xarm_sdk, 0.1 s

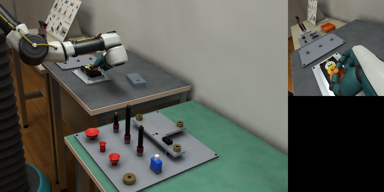R 429 -303 48, -40 67 -63, 84 54 3, 2, tips 17 34 106, 18 57 108, 7 45 62, -10 42 56, -22 42 51. Base. Camera -303 -1439 567, 61 65 -44, 74 -67 5
arm.set_servo_cartesian([429.4, -303.4, 47.7, 177.3, -51.2, 124.6])
arm.set_gripper_position(22)
arm.move_thumb(17.3, 33.9, 106.0)
arm.move_index(18.4, 57.4, 108.3)
arm.move_middle(6.8, 45.4, 62.5)
arm.move_ring(-10.0, 42.2, 56.0)
arm.move_little(-22.0, 42.3, 50.7)
base.move(0.0, 0.0, 0.0)

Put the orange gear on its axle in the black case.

arm.set_servo_cartesian([429.5, -303.3, 50.0, 177.3, -51.3, 124.6])
arm.set_gripper_position(49)
arm.move_thumb(17.3, 30.4, 106.5)
arm.move_index(18.4, 60.5, 107.9)
arm.move_middle(6.8, 44.6, 63.3)
arm.move_ring(-10.5, 41.8, 56.8)
arm.move_little(-21.6, 42.3, 50.5)
base.move(0.0, 0.1, 0.0)
